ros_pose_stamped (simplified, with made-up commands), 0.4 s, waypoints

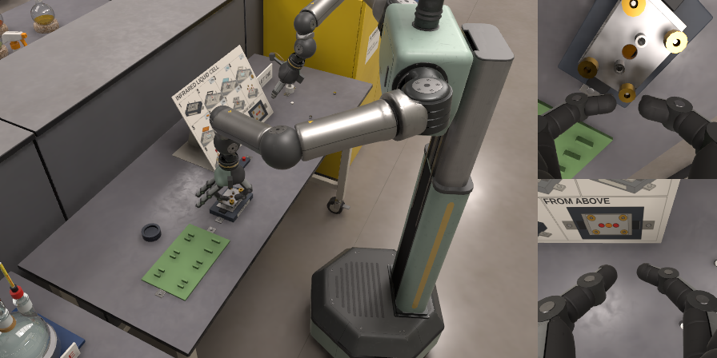R 452 -374 142, 42 -16 -89, -36 -93 0, 17, tips 0 -18 145, 23 103 129, 0 16 146, -23 102 130. L 561 131 61, -1 -1 -100, -98 -18 1, 17, tips 0 18 129, 23 -103 129, 0 -17 131, -23 -103 129. Base. Camera 368 1210 1146, 5 -74 -67, -100 -7 0
right_pose: {position: {x: 0.4520, y: -0.3740, z: 0.1421}, orientation: {x: 0.957, y: -0.177, z: 0.226, w: 0.040}}
right_gripper: {position: 0.0169}
right_thumb: {thumb_x: 0.0000, thumb_y: -0.0184, thumb_z: 0.1449}
right_index: {index_x: 0.0230, index_y: 0.1026, index_z: 0.1291}
right_middle: {middle_x: 0.0000, middle_y: 0.0162, middle_z: 0.1464}
right_ring: {ring_x: -0.0230, ring_y: 0.1021, ring_z: 0.1295}
left_pose: {position: {x: 0.5612, y: 0.1306, z: 0.0612}, orientation: {x: 0.768, y: -0.640, z: 0.000, w: 0.004}}
left_gripper: {position: 0.0171}
left_thumb: {thumb_x: 0.0000, thumb_y: 0.0182, thumb_z: 0.1289}
left_index: {index_x: 0.0230, index_y: -0.1027, index_z: 0.1289}
left_middle: {middle_x: 0.0000, middle_y: -0.0166, middle_z: 0.1309}
left_ring: {ring_x: -0.0230, ring_y: -0.1027, ring_z: 0.1289}
base: {forward: 0.0000, left: 0.0000, turn_left: 0.000}

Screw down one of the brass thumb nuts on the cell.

right_gripper: {position: 0.0170}
right_thumb: {thumb_x: 0.0000, thumb_y: -0.0188, thumb_z: 0.1447}
right_index: {index_x: 0.0230, index_y: 0.1021, index_z: 0.1296}
right_middle: {middle_x: 0.0000, middle_y: 0.0160, middle_z: 0.1464}
right_ring: {ring_x: -0.0230, ring_y: 0.1020, ring_z: 0.1296}
left_pose: {position: {x: 0.5617, y: 0.1302, z: 0.0529}, orientation: {x: 0.765, y: -0.644, z: -0.001, w: 0.004}}
left_gripper: {position: 0.0078}
left_thumb: {thumb_x: 0.0000, thumb_y: 0.0132, thumb_z: 0.1289}
left_index: {index_x: 0.0230, index_y: -0.1035, index_z: 0.1291}
left_middle: {middle_x: 0.0000, middle_y: -0.0115, middle_z: 0.1309}
left_ring: {ring_x: -0.0230, ring_y: -0.1023, ring_z: 0.1290}
base: {forward: 0.0000, left: 0.0002, turn_left: 0.000}
